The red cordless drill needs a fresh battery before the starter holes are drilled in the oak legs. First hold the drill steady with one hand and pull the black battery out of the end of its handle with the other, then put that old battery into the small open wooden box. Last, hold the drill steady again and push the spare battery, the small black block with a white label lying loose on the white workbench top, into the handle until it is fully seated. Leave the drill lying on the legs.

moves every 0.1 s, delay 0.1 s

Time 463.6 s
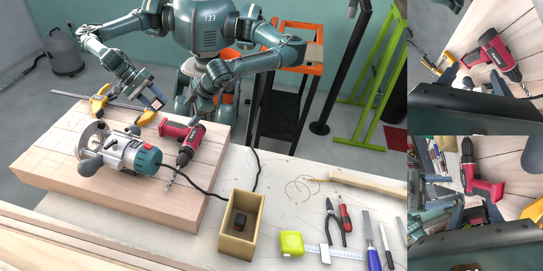C545 R460649435568569475433572518048e381619511 L483651424458588522510528405072e568607454

R495503500526528497500 L488515504488523506500
R494503501526530497500 L487515504488523507500
R494503500525531497500 L488515503488522507500
R494503501524531498500 L489514503488521507500
R495503501524531498500 L491512503490517505500
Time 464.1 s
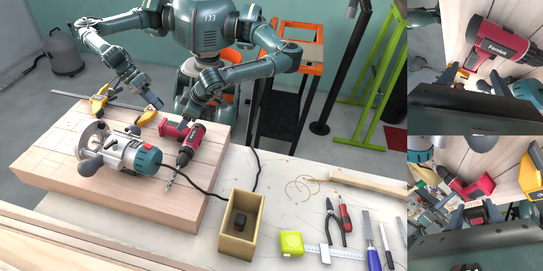C545 R457650435558578475463552577048e382611510 L476659426457588520469507405072e566613452

R495503501524531498500 L494507502494511504500
R494503500524532498500 L497503501497505502500
R495503501523530498500e508484495
R496502502522529497500
R496501501518524498500
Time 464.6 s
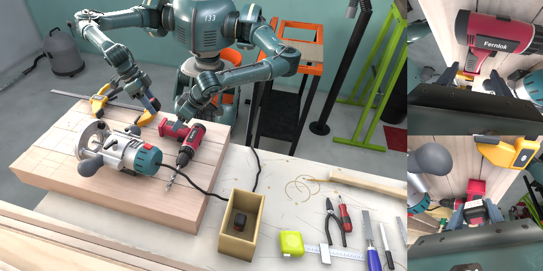C545 R454652435548586481514514598048e385604508 L475661426456587520459500409072e565614452

R497501501514518499500
R498501501509511499500
hold
hold
hold
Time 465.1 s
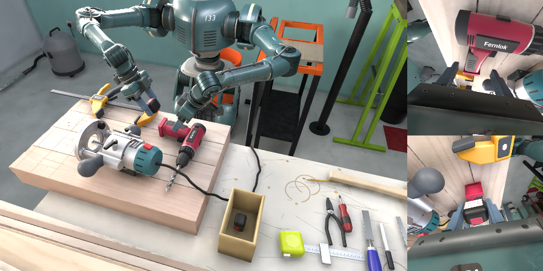C545 R453653436546587485532500595048e387602507 L475661426456587520459500409072e565614452

R499506500501500505500 L495510502500500500497
R497513501503501509500 L490521504500501500500e492507498
R496517501505501512500 L487528506e490510498
R496518501505501513500 L487527505e490509498
R496519502505500514500 L488525506
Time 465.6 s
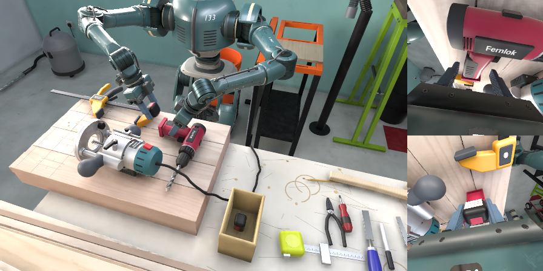C545 R452660436532594490533499595048e392600503 L470671428456588520458500409069e561618451

R495519502505501515500 L490519505500500500460
R496519502505501514500 L494511503500500500460
R497520501505501513500 L498504501500500500460
R499519500504500510500 L500501500500500500460
R500519500503500508500 L500500500500500500490
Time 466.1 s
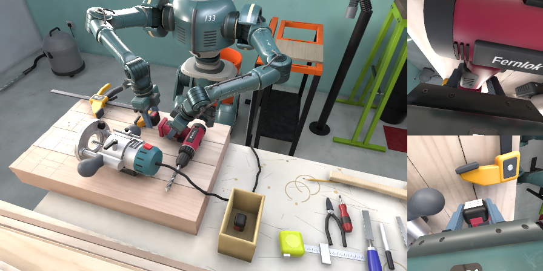C545 R450670436508600498534499594048e402600497 L467676430456587521458500409048e559620451

R501517500502500505500 L500500500500500500490
R501514500501500503500 L500500500500500500490
R501508500
R501502500500500501500
hold
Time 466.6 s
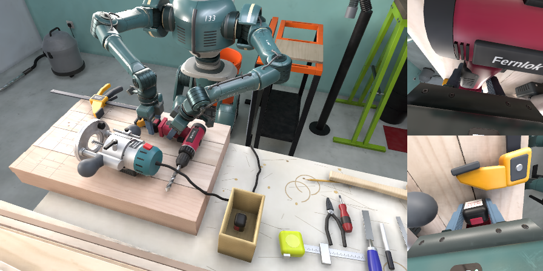C545 R451676436503600500534499594048e405602495 L467676430456587521458500409048e559620451

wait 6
R500499500
hold
hold
R503499499
R505499498
R507499497
